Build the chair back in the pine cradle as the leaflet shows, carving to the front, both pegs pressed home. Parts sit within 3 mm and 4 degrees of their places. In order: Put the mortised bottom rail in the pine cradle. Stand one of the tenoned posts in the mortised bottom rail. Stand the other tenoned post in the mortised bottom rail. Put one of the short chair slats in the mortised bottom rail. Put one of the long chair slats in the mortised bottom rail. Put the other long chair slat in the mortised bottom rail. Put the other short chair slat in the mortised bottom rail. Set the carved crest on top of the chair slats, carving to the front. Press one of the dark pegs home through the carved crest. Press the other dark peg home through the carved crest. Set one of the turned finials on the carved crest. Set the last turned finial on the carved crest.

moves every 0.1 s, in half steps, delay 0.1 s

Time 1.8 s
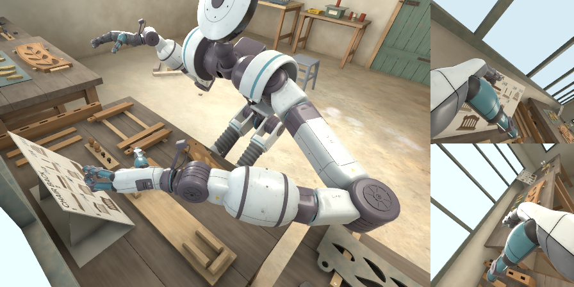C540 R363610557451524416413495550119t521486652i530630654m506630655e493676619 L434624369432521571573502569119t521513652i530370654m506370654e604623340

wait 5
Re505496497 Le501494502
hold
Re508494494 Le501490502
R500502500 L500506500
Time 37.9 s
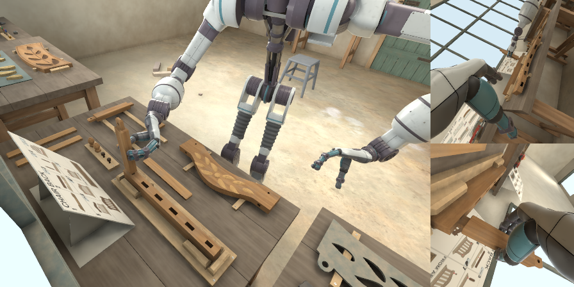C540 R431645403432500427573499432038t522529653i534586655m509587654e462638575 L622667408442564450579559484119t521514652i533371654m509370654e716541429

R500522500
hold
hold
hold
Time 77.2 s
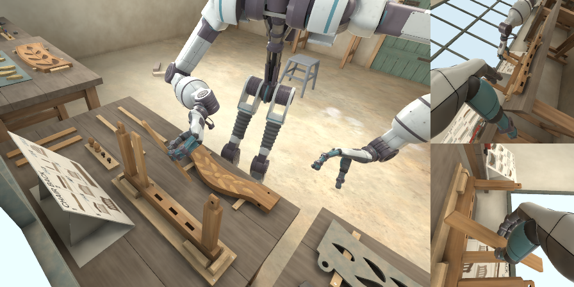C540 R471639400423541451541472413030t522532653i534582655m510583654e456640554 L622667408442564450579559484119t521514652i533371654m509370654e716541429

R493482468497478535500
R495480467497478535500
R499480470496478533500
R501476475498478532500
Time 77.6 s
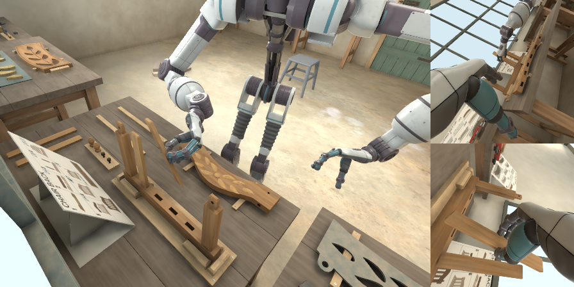C540 R470634392424521438559482421030t522532653i534582655m510583654e448635551 L622667408442564450579559484119t521514652i533371654m509370654e716541429

R503478479497478530500
R492484470498480528500
R481498460497484521500
R469510455498490514500e480488472
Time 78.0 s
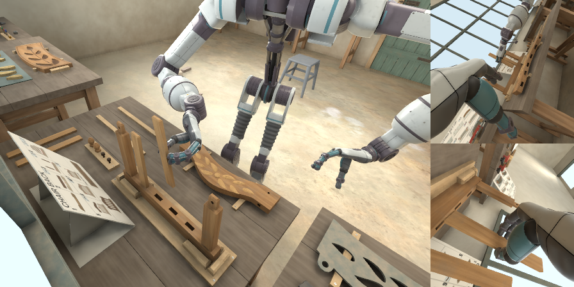C540 R470630386431505428572494431030t522532653i534582655m510583654e441630549 L622667408442564450579559484119t521514652i533371654m509370654e716541429

R466518457e490496474
R470516466
R480510476
R491508491m499490497
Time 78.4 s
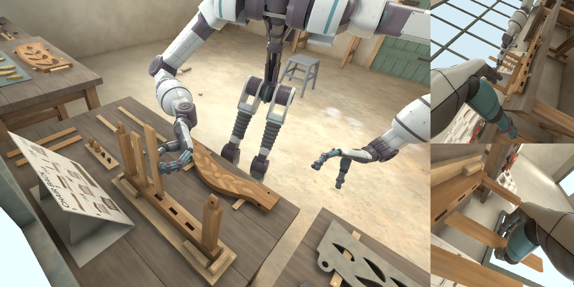C540 R464633378433501426574497433030t522532653i534582655m510583654e439629543 L622667408442564450579559484119t521514652i533371654m509370654e716541429

hold
R500500500
hold
hold
R501506502502500504500
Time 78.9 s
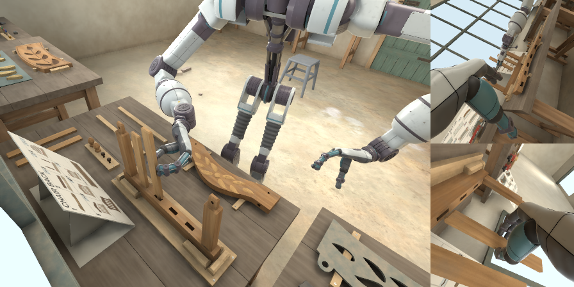C540 R463633377433501426574497433030t522532653i534582655m509583654e439629543 L622667408442564450579559484119t521514652i533371654m509370654e716541429

R503510501501502506500
R501514502501502506500
R501516502
R501514502
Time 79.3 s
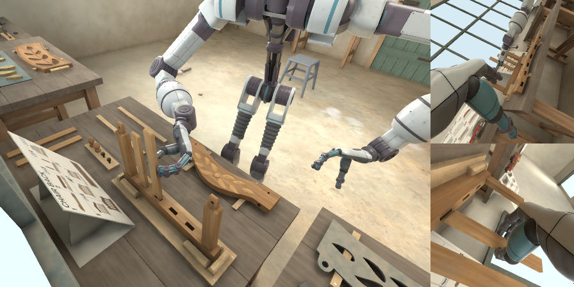C540 R463635378432500426574499432030t522532653i534582655m509583654e440630543 L622667408442564450579559484119t521514652i533371654m509370654e716541429

R503516501
R500516500
R500522500
R500526500
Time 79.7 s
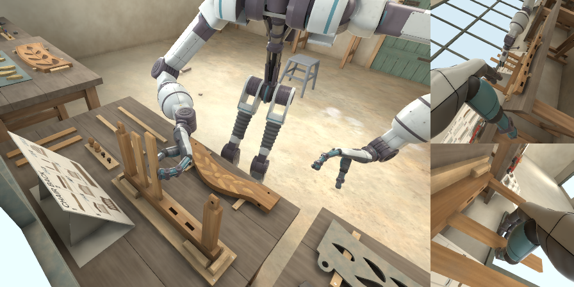C540 R463638378432499426574499432030t522532653i534582655m509583654e442631544 L622667408442564450579559484119t521514652i533371654m509370654e716541429

R501528502
R500522500
R500514500
R500508500
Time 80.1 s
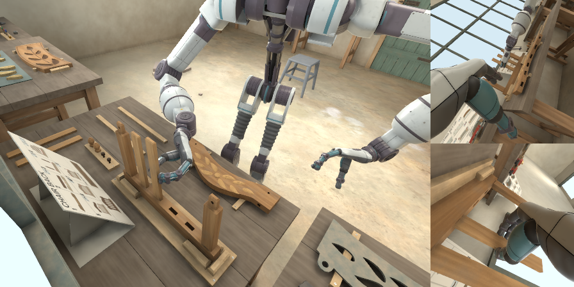C540 R463643378432499427574499432030t522532653i534582655m509583654e445634545 L622667408442564450579559484119t521514652i533371654m509370654e716541429

hold
hold
Rt501513497i500493498m499495498
R498502501t501500500i500499500m500499500
Rt500499500i500501500m500501500
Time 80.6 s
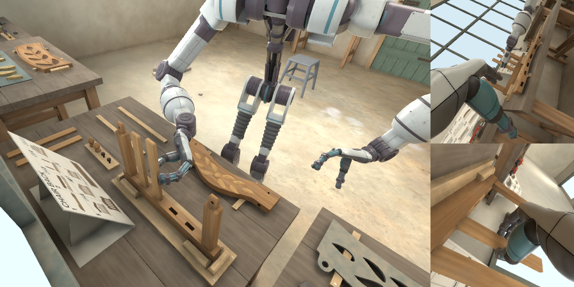C540 R463644378432499427573499432031t521532653i534583655m509583654e446635545 L622667408442564450579559484119t521514652i533371654m509370654e716541429

R498500501
Rt500500499i500501500m500501500
R502498504t500499500i500501500m500501500
R514494515t500496500i500505500m500505500e493492508
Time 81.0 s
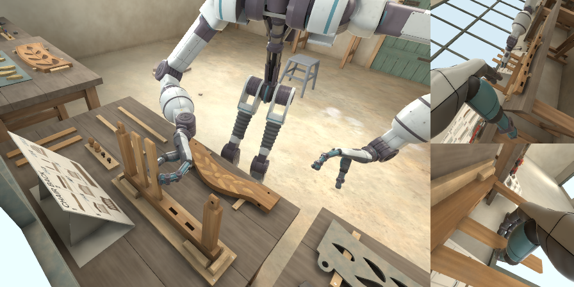C540 R463644378432499427573499432035t521530653i534584655m509585654e446634545 L622667408442564450579559484119t521514652i533371654m509370654e716541429

R526490532t500498500m500503500
R543488557499504498500t500496500i500505500m500505500
R546488578498508496500t500494500i500506500m500506500
R517494585496520491500t500494500i500506499m500507500e535514568
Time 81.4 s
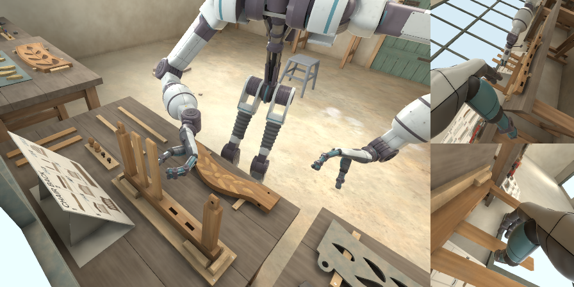C540 R469642386431500427573499431043t521526653i534590655m509589654e445634549 L622667408442564450579559484119t521514652i533371654m509370654e716541429

R476502578495530485500
R447512570492536479500i500502500
R437514566490536480500
R432514566490538480500e547516551
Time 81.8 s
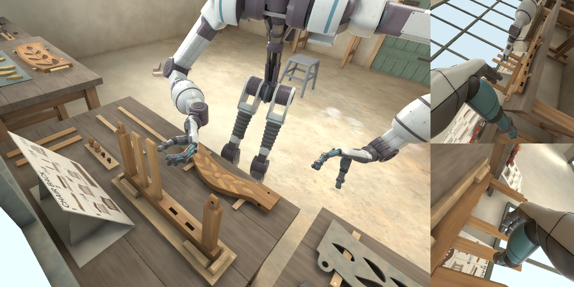C540 R464643402419507442557488419054t521521653i534595655m509595654e452636562 L622667408442564450579559484119t521514652i533371654m509370654e716541429

R430512567490538480500e541512544
R429510565489538481500e539512539
R427510564489538481500e540510536
R425508561488538479500e536510529
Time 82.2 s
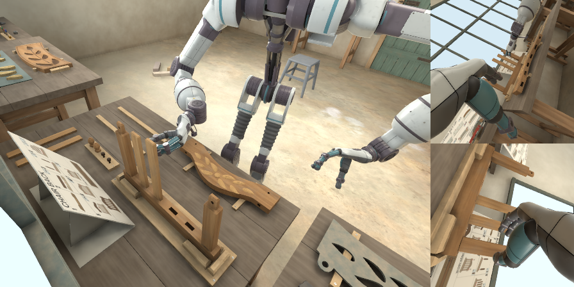C540 R449646416409516462534476409054t521521653i534595655m509595654e460638572 L622667408442564450579559484119t521514652i533371654m509370654e716541429

R421506558488538479500e534510524
R421508556486536480500e533512517
R420504550486536480500e529512510
R418504546484536481500e527514500
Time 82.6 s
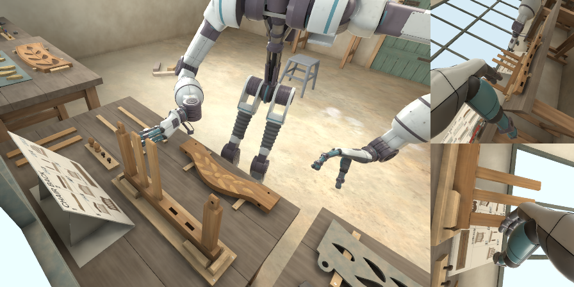C540 R434648429405527482507465407054t521521653i534595655m509595654e466640578 L622667408442564450579559484119t521514652i533371654m509370654e716541429

R415504541484536481500e525516492
R413506536481536480500e526518485
R411502532481534480500e522518476
R411504527482534482500e518520469
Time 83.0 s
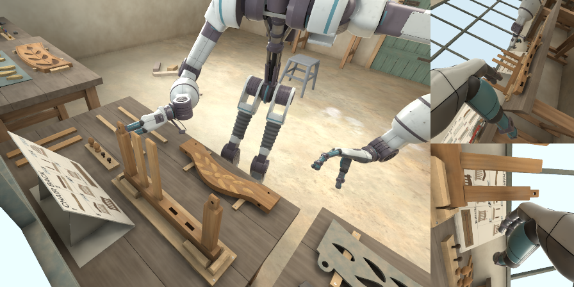C540 R417649438408540501480455413054t521521653i534595655m509595654e471642577 L622667408442564450579559484119t521514652i533371654m509370654e716541429

R409504524481534483500e515520462
R407504518480534481500e512520452
R409504518480534481500e510518446
R407506514481534483500e505518442
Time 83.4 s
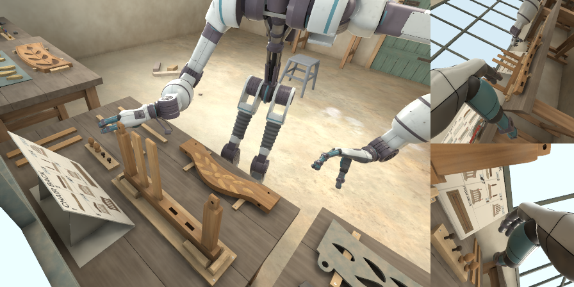C540 R399651443416552515455449426054t521521653i534595655m509595654e473645571 L622667408442564450579559484119t521514652i533371654m509370654e716541429

R407504514479534484500e501516437
R408506511478534482500e498514432
R407506510476532483500e496512428
R409508509477532484500e492508424
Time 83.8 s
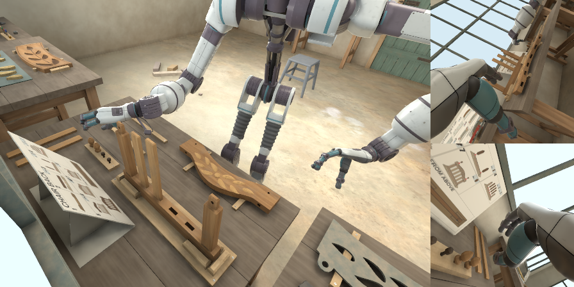C540 R382653446428565524434447447054t521521653i534595655m509595654e474648559 L622667408442564450579559484119t521514652i533371654m509370654e716541429

R409510509477532484500e488506424
R412510507479534484500e484500421
R413510509479534484500
R413510509477532484500
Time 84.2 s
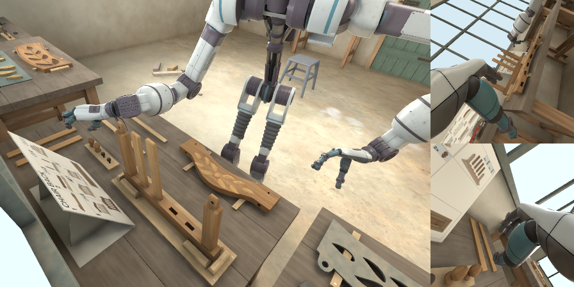C540 R365655448442577528419449471054t521521653i534595655m509595654e472650544 L622667408442564450579559484119t521514652i533371654m509370654e716541429

R416512510477532484500
R417512511477532484500
R418512511479534484500
R418512511479534484500
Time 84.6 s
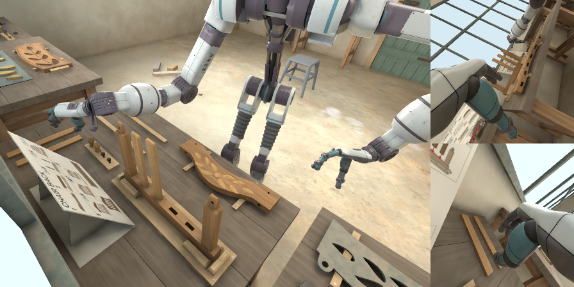C540 R349658450457587526410456498054t521521653i534595655m509595654e467647529 L622667408442564450579559484119t521514652i533371654m509370654e716541429

R421510511479534484500e454464429
R424510512477532484500
R426510516477532484500
R426506516479532484500
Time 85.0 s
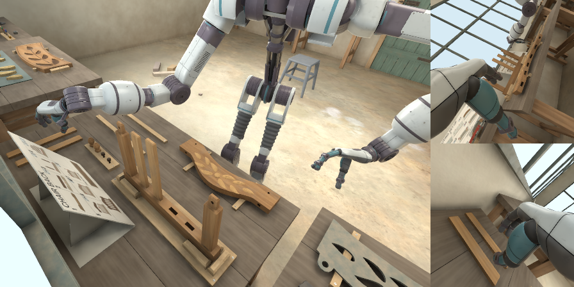C540 R334661452474594521408469524054t521521653i534595655m509595654e459641514 L622667408442564450579559484119t521514652i533371654m509370654e716541429

R425506519479534484500
R425504520479534484500
R428506521480532485500
R429514523480532485500
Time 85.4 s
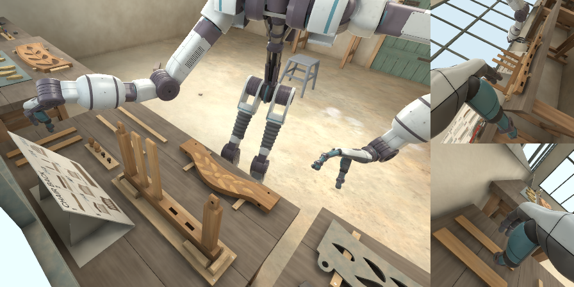C540 R320662456489599511414485548054t521521653i534595655m509595654e448629502 L622667408442564450579559484119t521514652i533371654m509370654e716541429

R434528525482530486500
R451546519486522489500
R470556512490514494500
R487550504
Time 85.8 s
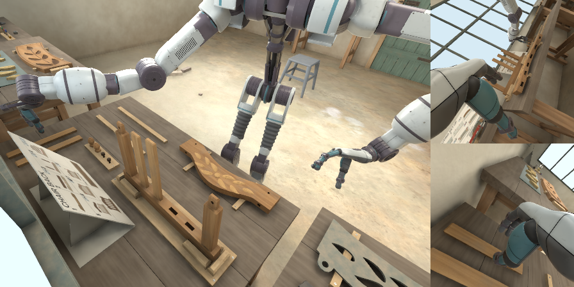C540 R309669459500600502423499564054t521521653i534595655m509595654e435614495 L622667408442564450579559484119t521514652i533371654m509370654e716541429

R495534503
R499516498498500501500
hold
hold
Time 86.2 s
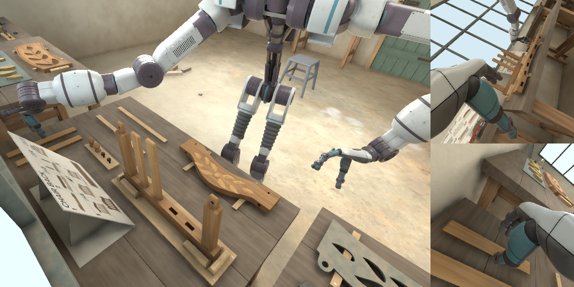C540 R308675460501600500424501565054t521521653i534595655m509595654e432610495 L622667408442564450579559484119t521514652i533371654m509370654e716541429

hold
R502502499
R502508499
R502520499
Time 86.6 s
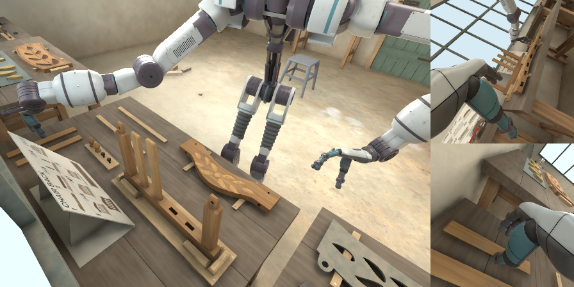C540 R308675460500600500424501565054t521521653i534595655m509595654e432611495 L622667408442564450579559484119t521514652i533371654m509370654e716541429

R501532497
R501540497
R501542497
R502538499
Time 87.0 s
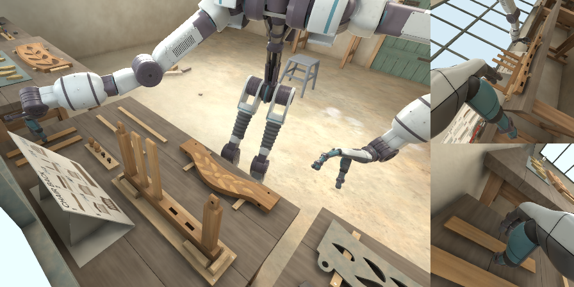C540 R308682459501600500424501565054t521521653i534595655m509595654e431609494 L622667408442564450579559484119t521514652i533371654m509370654e716541429

R500530500
R500522500
R500514500
R501508502
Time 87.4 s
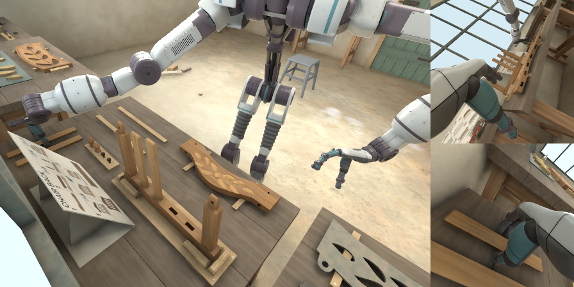C540 R308687459500600500424500565054t521521653i534595655m509595654e430607494 L622667408442564450579559484119t521514652i533371654m509370654e716541429

hold
hold
hold
hold
Rt500504500i500496500m500497500
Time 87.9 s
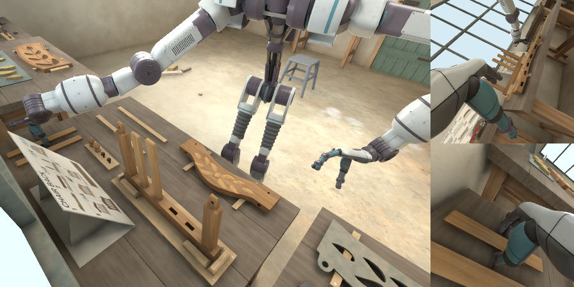C540 R308687459500600500424500565054t521521653i534595655m509595654e430607494 L622667408442564450579559484119t521514652i533371654m509370654e716541429

Rt500506500i500494500m500495500
hold
Rt500505500i500494500m500495500
Rt500504500i500494500m500495500
Rt500504500i500493500m500495500
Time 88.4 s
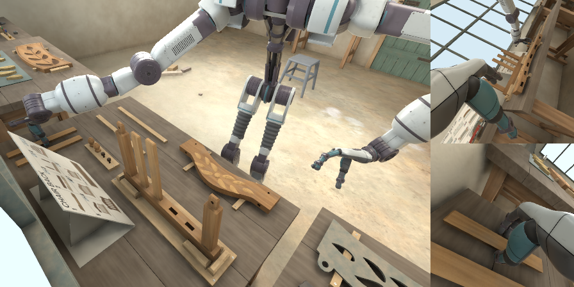C540 R308687459500600500424500565045t521525653i534591655m509590654e430607494 L622667408442564450579559484119t521514652i533371654m509370654e716541429

R502508499t500504500i499493499m500495500
Rt500504500i499492499m500495500
Rt500505500i499493499m500495500
Rt501500500i500501500m501500500
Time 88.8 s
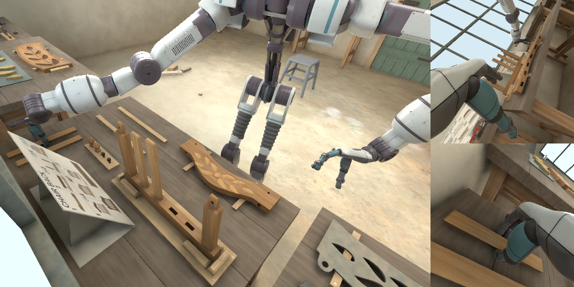C540 R308687459500600500424500565035t521529653i534584655m509584654e430607494 L622667408442564450579559484119t521514652i533371654m509370654e716541429

Rt501509498i500497499m500497498
Rt502518496i499493498m499493497
Rt502525493i499489497m499489496
hold
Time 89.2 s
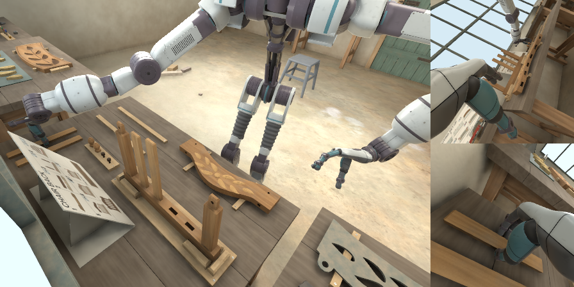C540 R308687459500600499424501565032t521531653i534583654m509583654e430607494 L622667408442564450579559484119t521514652i533371654m509370654e716541429

R500500500i499488497m500488497
R500486500t502523494m499488496
R500466500
R500446500
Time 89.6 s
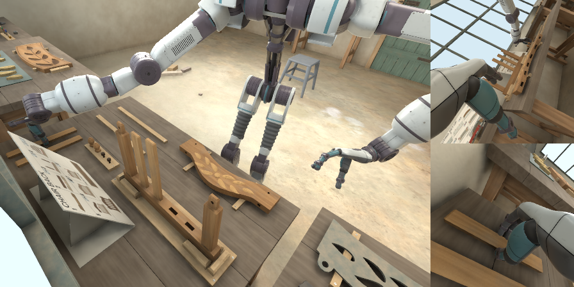C540 R308687459500600500424501565030t521532653i534582654m509583654e430608494 L622667408442564450579559484119t521514652i533371654m509370654e716541429

R500444500
R500458500
R500478500
R500490500
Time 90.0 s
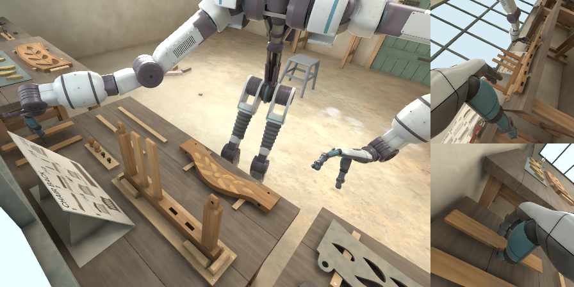C540 R308677459500600499424500565030t521532653i534582654m509582654e432610495 L622667408442564450579559484119t521514652i533371654m509370654e716541429

hold
hold
hold
R504480498501498502500
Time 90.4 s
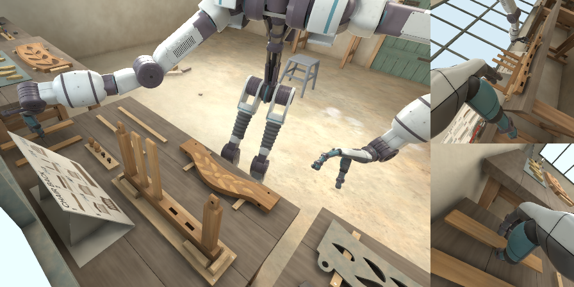C540 R308676459500600500424501565030t521532653i534582654m509582654e432611495 L622667408442564450579559484119t521514652i533371654m509370654e716541429

R509462496503496501500
R531446490509486505500
R554442487514474506500
R574446487518466509500
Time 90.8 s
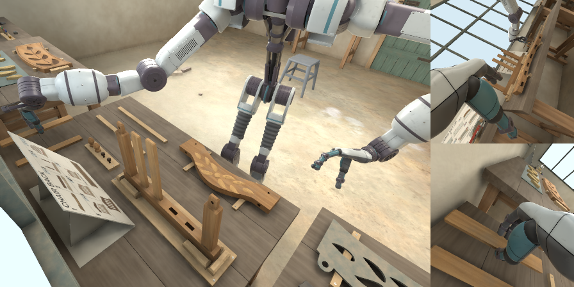C540 R312668458498600503420496560030t521532653i534582654m509582654e435615495 L622667408442564450579559484119t521514652i533371654m509370654e716541429

R575448490518464509500
R577454494518462509500
R578456496520462508500
R580458495520462508500
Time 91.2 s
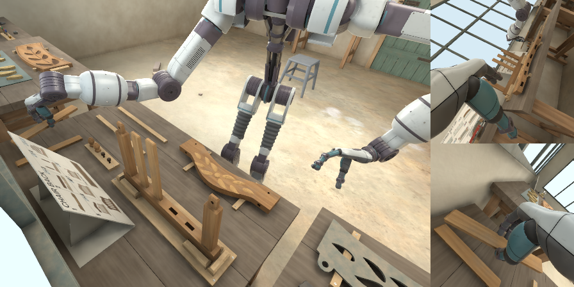C540 R327657457488598513409484537030t521532653i534582654m509582654e449631504 L622667408442564450579559484119t521514652i533371654m509370654e716541429

R581458494520464508500
R583462493520464508500
R582462491518464509500
R582466489518462509500e529528570
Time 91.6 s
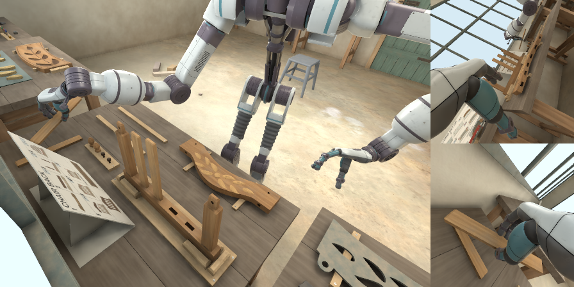C540 R343649456477595522404474511030t521532653i534582654m509582654e459641516 L622667408442564450579559484119t521514652i533371654m509370654e716541429

R581468488520464508500e523522571
R580472486520464510500
R581474483520464510500
R583478482519464511500
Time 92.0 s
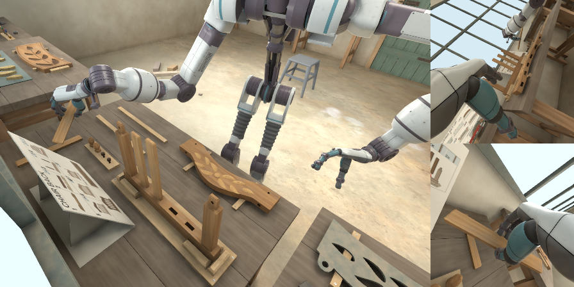C540 R358642454463589526407467483030t521532653i534582654m509582654e465646530 L622667408442564450579559484119t521514652i533371654m509370654e716541429

R583478482519464511500
R583482482519464511500
R584482481520464510500e505498560
R585484479519464511500e500496560
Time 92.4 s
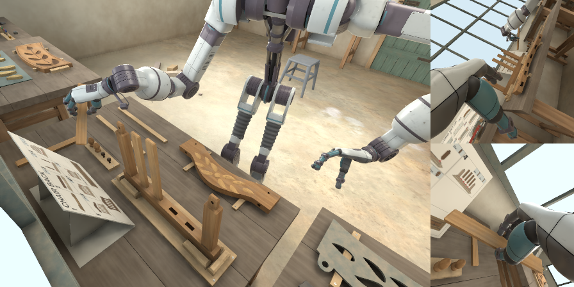C540 R374638451449582526418463456030t521532653i534582654m509582654e468648543 L622667408442564450579559484119t521514652i533371654m509370654e716541429

R587484478520464513500e498494556
R591488476520466513500e501494553
R592486475518466514500e499490549
R596488474518464514500e498490547
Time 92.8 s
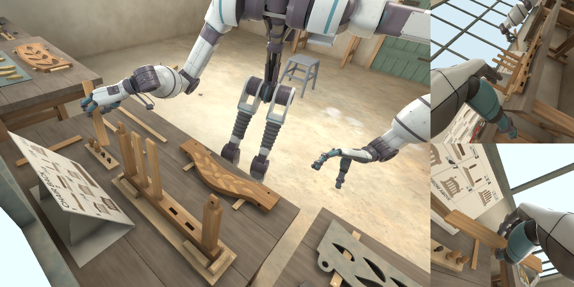C540 R391634446436573523435464434030t521532653i534582654m509582654e469647554 L622667408442564450579559484119t521514652i533371654m509370654e716541429

R599490474519464515500e497490544
R602490473517464516500e495490536
R603490470515464517500e495490531
R607492468515464517500e495492522
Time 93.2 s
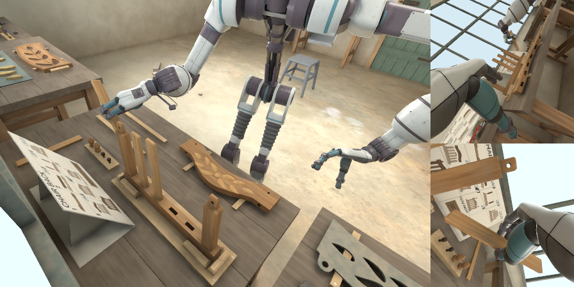C540 R411631441423563514457466416030t521532653i534582654m509582654e468645563 L622667408442564450579559484119t521514652i533371654m509370654e716541429

R610492465515466517500e494494514
R613494463515466517500
R613494459513464518500
R612498457511464519500
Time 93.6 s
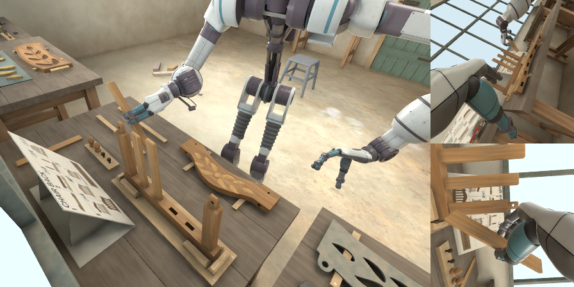C540 R433628433414552500482471406030t521532653i534582654m509582654e468644566 L622667408442564450579559484119t521514652i533371654m509370654e716541429

R611498453510466520500t501523494i498488497m500489496e497502484
R611498449510466520500
R606498444508466521500
R603502437506466522500
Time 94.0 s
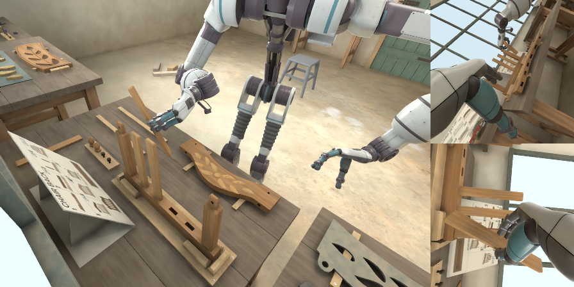C540 R455627423410540483509477403030t521532653i533582654m509582654e468645563 L622667408442564450579559484119t521514652i533371654m509370654e716541429

R598502432506466522500e493506459
R591502427504464522500e484500452
R582504422502462523500e476496450
R572508419502462521500e470494448
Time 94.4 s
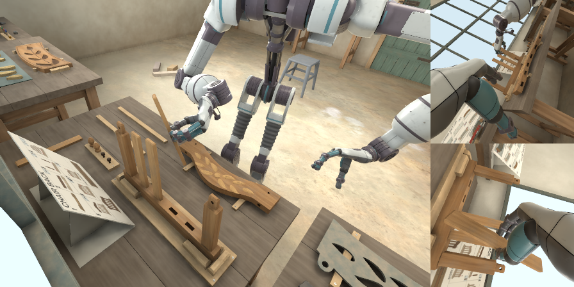C540 R474626409411526463534484407030t521531653i533582654m509582654e468647554 L622667408442564450579559484119t521514652i533371654m509370654e716541429

R561506415502464521500e462488445
R544506412500464522500
R530506410498462523500
R510510411498464523500
